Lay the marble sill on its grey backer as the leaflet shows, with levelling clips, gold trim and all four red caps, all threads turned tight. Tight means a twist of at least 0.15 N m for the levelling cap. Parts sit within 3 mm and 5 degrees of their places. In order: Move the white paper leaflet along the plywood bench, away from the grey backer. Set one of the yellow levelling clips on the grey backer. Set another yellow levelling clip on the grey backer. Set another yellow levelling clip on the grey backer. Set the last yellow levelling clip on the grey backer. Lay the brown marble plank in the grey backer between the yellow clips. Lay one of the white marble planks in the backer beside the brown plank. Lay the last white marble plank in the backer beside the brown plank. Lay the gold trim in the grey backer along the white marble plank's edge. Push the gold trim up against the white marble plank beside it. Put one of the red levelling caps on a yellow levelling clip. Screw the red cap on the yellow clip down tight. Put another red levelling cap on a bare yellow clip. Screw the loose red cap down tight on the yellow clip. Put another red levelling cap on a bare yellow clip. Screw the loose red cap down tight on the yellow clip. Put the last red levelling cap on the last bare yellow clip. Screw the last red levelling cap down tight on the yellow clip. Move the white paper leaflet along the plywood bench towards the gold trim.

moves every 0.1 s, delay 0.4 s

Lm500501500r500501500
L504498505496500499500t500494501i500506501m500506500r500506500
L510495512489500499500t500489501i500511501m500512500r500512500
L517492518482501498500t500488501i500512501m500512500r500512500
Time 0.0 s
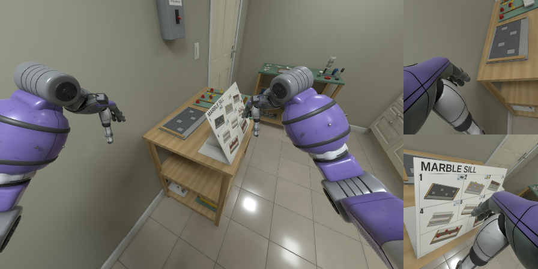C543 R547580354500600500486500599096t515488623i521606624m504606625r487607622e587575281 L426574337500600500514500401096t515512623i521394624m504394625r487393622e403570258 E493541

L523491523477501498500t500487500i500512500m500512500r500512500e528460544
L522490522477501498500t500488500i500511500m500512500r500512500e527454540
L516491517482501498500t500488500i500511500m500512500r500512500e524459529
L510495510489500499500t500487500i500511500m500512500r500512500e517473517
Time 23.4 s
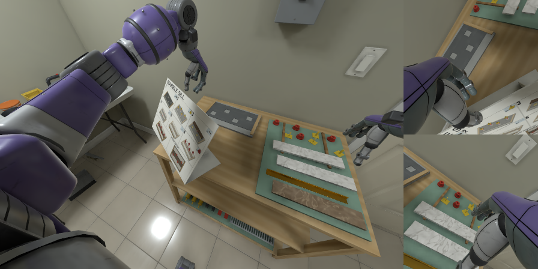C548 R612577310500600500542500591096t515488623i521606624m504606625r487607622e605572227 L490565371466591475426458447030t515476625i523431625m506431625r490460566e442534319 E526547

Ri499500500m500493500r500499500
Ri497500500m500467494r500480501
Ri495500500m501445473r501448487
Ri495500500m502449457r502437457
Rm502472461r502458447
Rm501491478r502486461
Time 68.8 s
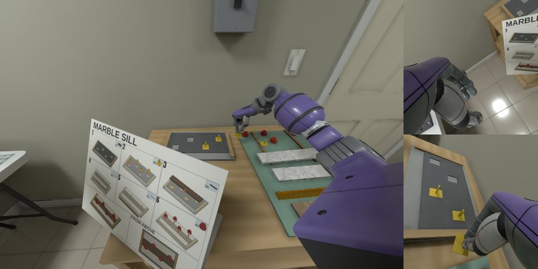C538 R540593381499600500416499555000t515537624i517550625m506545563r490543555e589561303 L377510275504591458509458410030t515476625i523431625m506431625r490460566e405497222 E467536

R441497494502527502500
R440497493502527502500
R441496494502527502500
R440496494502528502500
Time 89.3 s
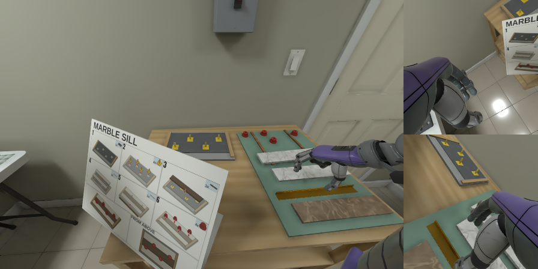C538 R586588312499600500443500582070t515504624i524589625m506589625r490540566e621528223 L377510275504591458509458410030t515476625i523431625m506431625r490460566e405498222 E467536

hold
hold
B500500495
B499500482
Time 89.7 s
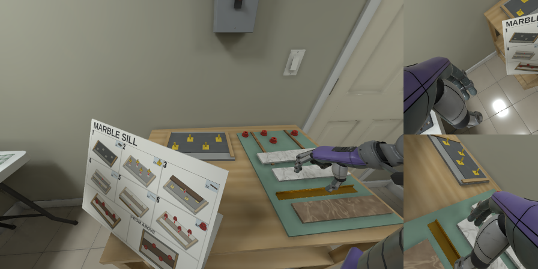C538 R587589312500600500443500582070t515504624i524589625m506589625r490540566e621528223 L377510275504591458509458410030t515476625i523431625m506431625r490460566e405498222 E467536

B498500465
B497500449
B496500441
B496500440
B497500447
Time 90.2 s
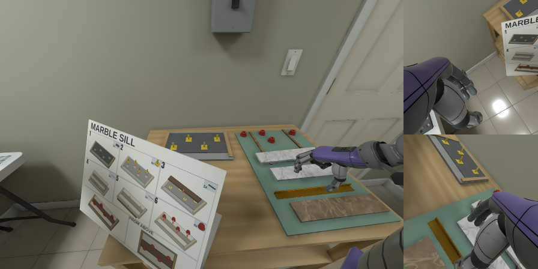C538 R587589312500600500443500582070t515504624i524589625m506589625r490540566e622528222 L377510275504591458509458410030t515476625i523431625m506431625r490460566e405498223 E467536

B498500460
B499500479
hold
hold
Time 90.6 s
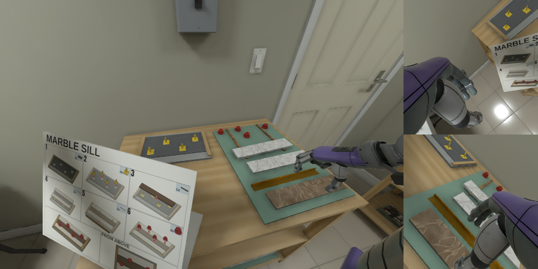C538 R587589312500600500443500582070t515504624i524589625m506589625r490540566e621528223 L377510275504591458509458410030t515476625i523431625m506431625r490460566e405498222 E467536

hold
hold
hold
E497501
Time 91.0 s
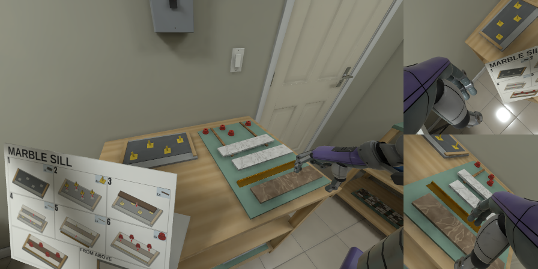C538 R586589312499600500443500582070t515504624i524589625m506589625r490540566e621528223 L377510275504591458509457410030t515476625i523431625m506431625r490460566e405498222 E467536

E481506
E458514
E441520
E444519
hold
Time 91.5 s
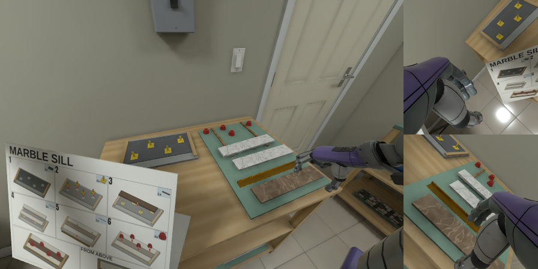C538 R586589312500600500443500582070t515504624i524589625m506589625r490540566e621528223 L377510275504591458509458410030t515476625i523431625m506431625r490460566e405498222 E466536

hold
hold
hold
hold
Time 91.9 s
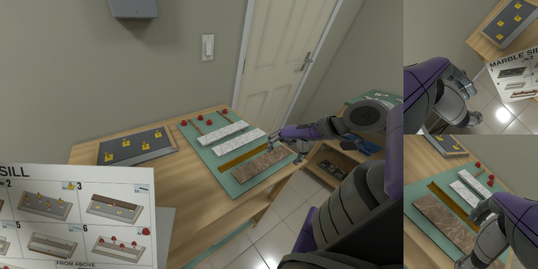C542 R567587328500600500427500569070t515504624i524589625m506589625r490540566e619526248 L369508249513591460527458413030t515476625i523431625m506431625r490460566e407496203 E455540

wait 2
R491510508500507500500
R483519516501514500500
R479522519501516500500e500501528
R481518517501514501500
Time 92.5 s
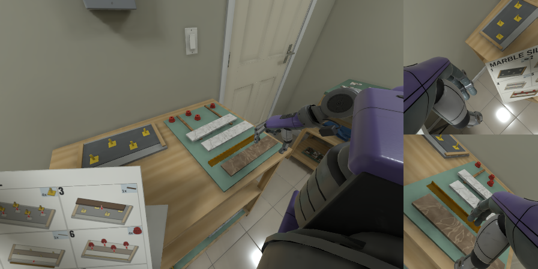C543 R560586331500600500423500564070t515504624i524589625m506589625r490540566e617526255 L368508242515591460532458415030t515476625i523431625m506431625r490460566e408495197 E451541

R488510511501508501500
hold
R500501500
hold
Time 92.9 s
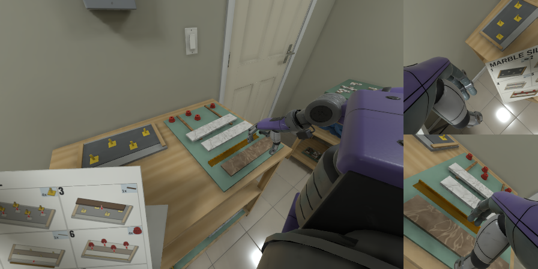C543 R556591336500600500432500574070t515504624i524589625m506589625r490540566e616525263 L368508242515591460532458415030t515476625i523431625m506431625r490460566e408495198 E451541

R501502500
R503510502501500500500
R506519504
R506522504
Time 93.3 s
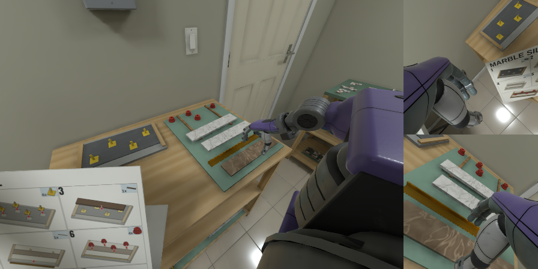C543 R551595339499600501440499580070t515504624i524589625m506589625r490540566e616527268 L368508242515591460532458415030t515476625i523431625m506431625r490460566e408495198 E451541

R504521503
R502519501e499511504
R501515500
R500509500
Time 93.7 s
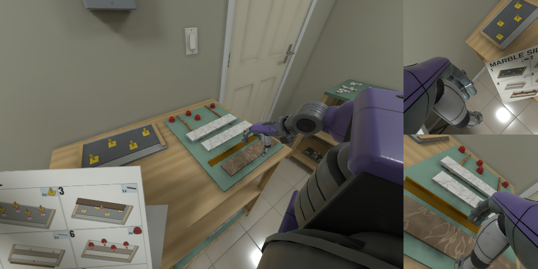C543 R552598340499600501440498580070t515504624i524589625m506589625r490540566e616528268 L368508242515591460532458415030t515476625i523431625m506431625r490460566e408495198 E451541

hold
hold
Rt501501500
hold
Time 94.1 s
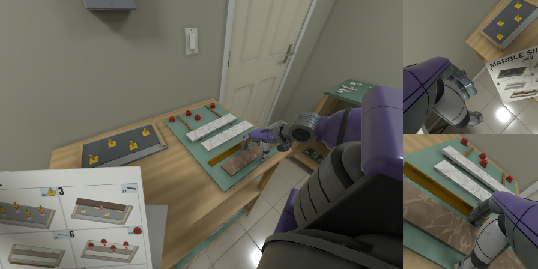C543 R554607341499600502440498580070t515504624i524589625m506589625r490540566e616532270 L368508242515591460532458415030t515476625i523431625m506431625r490460566e408495197 E451541

hold
Rt501506500i500496500m500496500
Ri500495500m500495500
Rt500507500i500495500m500495500
Ri499500500m500495500
Rt500507500i500501500m500495500
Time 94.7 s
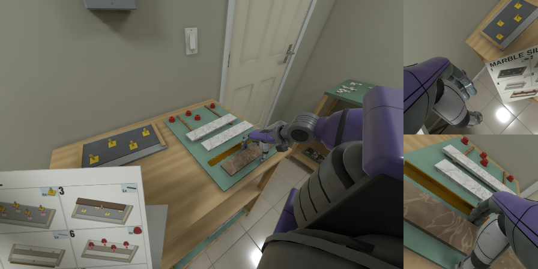C543 R554608341499600501440498580070t515503624i524589625m506589625r490540566e616532271 L368508242515591460532458415030t515476625i523431625m506431625r490460566e408495198 E451541

Rm500499500
Rt500507501m500501500
hold
Rt500507500
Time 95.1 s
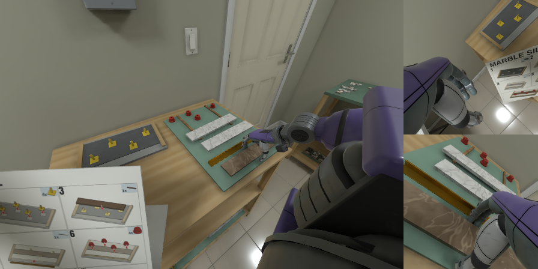C543 R554608341499600501440498580065t515505624i524585625m506585625r490540566e616532271 L368508242515591460532458415030t515476625i523431625m506431625r490460566e408495198 E451541

Rt500505500
R501503501501500500500
Rt500506500
hold
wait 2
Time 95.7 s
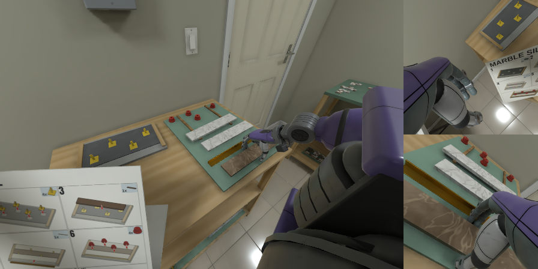C543 R554608341499600501440499580064t515507624i524586625m506585625r490540566e616532271 L368508242515591460532458415030t515476625i523431625m506431625r490460566e408495198 E451541

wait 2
Rt500510500i500496500m500496500r500500499
Rt501523498i499489500m500489499r500500497
Rt502535494i499483499m500484497
R501501500t502533493m499485496r500500497
R501497500t503535492i499483498m499483496r500500497
R501490501501500500500i499483497
R500480501r500500497
R500474499
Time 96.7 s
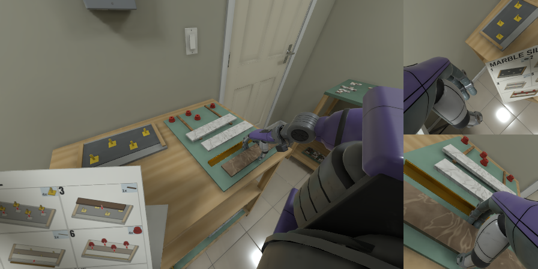C543 R554608341499600501440499580053t515513624i523581626m506581625r490540564e616532271 L368508242515591460532458415030t515476625i523431625m506431625r490460566e408495198 E451541

R500470499r500501497e501490491
R500475500
R499486500
Rr500501498
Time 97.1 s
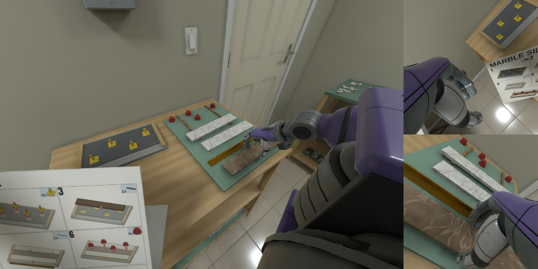C543 R554604341500600501440499580052t515514625i524581626m506581625r490540561e616529270 L368508242515591460532458415030t515476625i523431625m506431625r490460566e408495197 E451541

hold
hold
R484491502
R467483503499501499500
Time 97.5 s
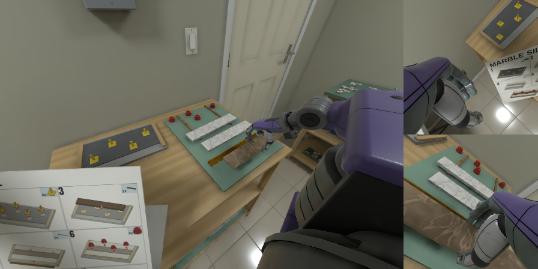C543 R554595341500600502440498580052t515514625i524581625m506581625r490541558e616526267 L368508242515591460532458415030t515476625i523431625m506431625r490460566e408495197 E451541

R453477505e492507537
R447475505498501499500e486508548
R442475505e480506556
R443477506499501499500e473504559
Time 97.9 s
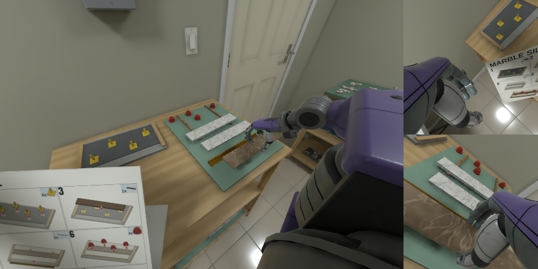C543 R552594341499600502440498580052t515513625i524580625m506580625r490542556e616526269 L368508242515591460532458415030t515476625i523431625m506431625r490460566e408495198 E451541

R442480506499501499500e466503560
R440483506499501499500e459502559
R438486506498501500500
R438489506498501499500
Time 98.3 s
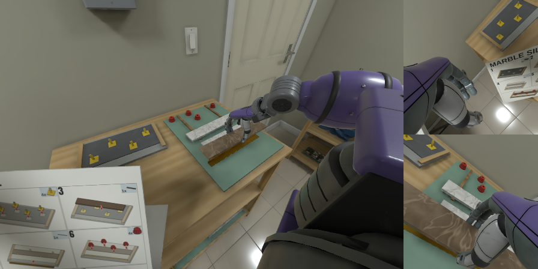C543 R530584343501600499441501581052t515513625i524580625m506580625r490542556e610528288 L368508242515591460532458415030t515476625i523431625m506431625r490460566e408495197 E451541

R437492505499501499500
R438495505499501499500
R439498505e440499529
R438501505499500500500e437498523
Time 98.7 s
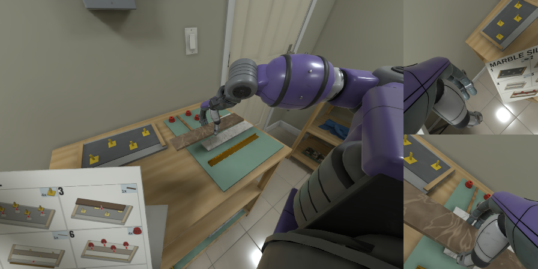C543 R508578344503600497443504582052t515513625i524580625m506580625r490542556e592529313 L368508242515591460532458415030t515476625i523431625m506431625r490460566e408495197 E451541

R438504506499501500500
R438508506499501499500
R439510506499501500500
R440515505499501500500
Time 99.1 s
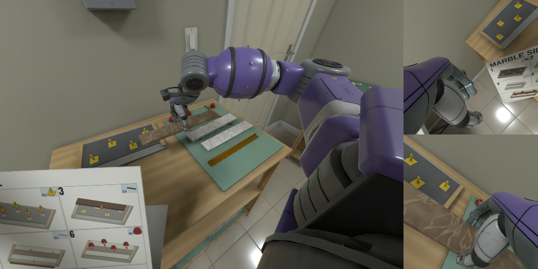C543 R478576347505600494444507583052t515513625i524580625m506580625r490542556e565530329 L368508242515591460532458415030t515476625i523431625m506431625r490460566e408495197 E451541

R441518506499501500500e440507494
R442520506499500500500t502535491r500501500e440506489
R443523506499500500500e440508484
R447524506499501499500e442513477
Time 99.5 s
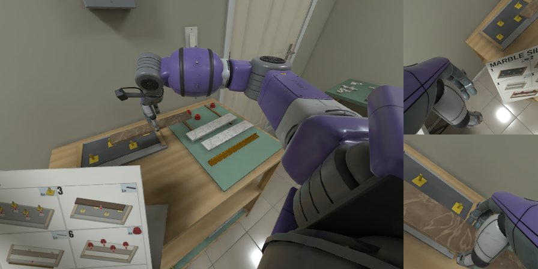C543 R451578348506599491446510583052t515514625i524580625m506580625r490542556e538531334 L368507241515591460532458415030t515476625i523431625m506431625r490460566e409494198 E451541

R455520505e448510475
R465515504
R482508503
R494501502
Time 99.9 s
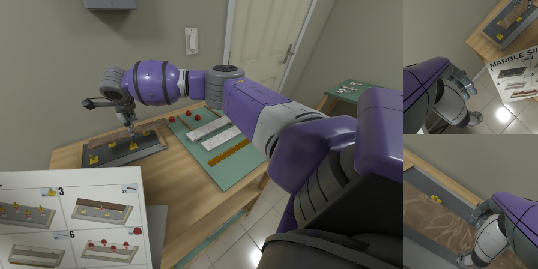C543 R426588350507599488447514584052t515514625i524581625m506581625r490543556e511534329 L368508242515591460532458415030t515476625i523431625m506431625r490460566e408495198 E451541

R500498503
hold
hold
R502502499
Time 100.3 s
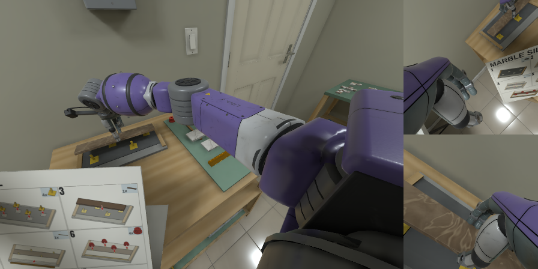C543 R411596351508599487448515584052t515514625i524581625m506581625r490543556e493538319 L368508242515591460532458415030t515476625i523431625m506431625r490460566e408495197 E451541

R504506498
R504507498
R502506500
R500503501
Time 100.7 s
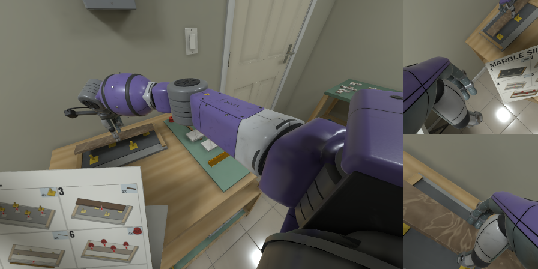C543 R410596351508599488448514584052t515514625i524581625m506581625r490543556e493538319 L368508242515591460532458415030t515476625i523431625m506431625r490460566e408495197 E451541

R499500502501501500500
R499499501504501502500
R500500499507500504500
R502502498508500505500
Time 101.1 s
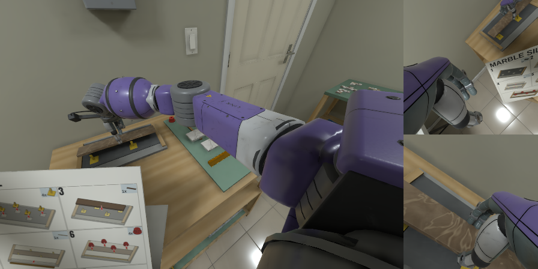C543 R411599351508599488448514584052t515514625i524581625m506581625r490543556e495540320 L368508242515591460532458415030t515476625i523431625m506431625r490460566e408495197 E451541

R502502497507500504500
R501503498504500503500
R500504498
R500504499499500502500
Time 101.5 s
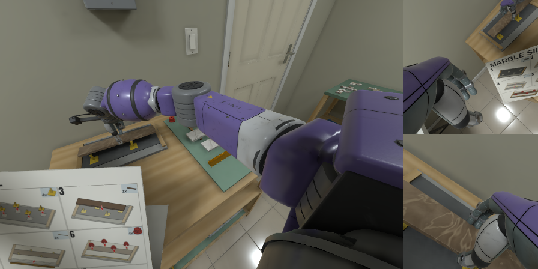C543 R411600351505600494448508585052t515514625i524581625m506581625r490543556e496541321 L368508242515591460532458415030t515476625i523431625m506431625r490460566e408495197 E451541

R500504499498500503500
R500504500
R500504500
R500503499
